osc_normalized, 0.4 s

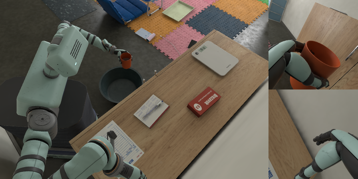R 553 -397 934, 0 0 -100, 93 -37 0, 81, tips 13 -10 103, 18 89 104, 3 90 105. L 464 384 607, 44 -87 -23, -89 -45 1, 65, tips 12 0 104, 18 -78 105, 3 -78 105. Camera 567 -484 1626, -3 53 -85, 100 5 0

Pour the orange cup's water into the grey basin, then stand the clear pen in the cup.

[0.000, 0.000, 0.000, 0.000, 0.000, 0.000, -1.00, 0.000, 0.000, 0.000, 0.000, 0.000, 0.000, 0.000, 0.000, 0.000, -0.086, 0.127, -0.099, 0.031, 0.003, 0.051, -0.25, 0.000, 0.000, 0.000, 0.000, 0.000, 0.000, 0.000, 0.000, 0.000]
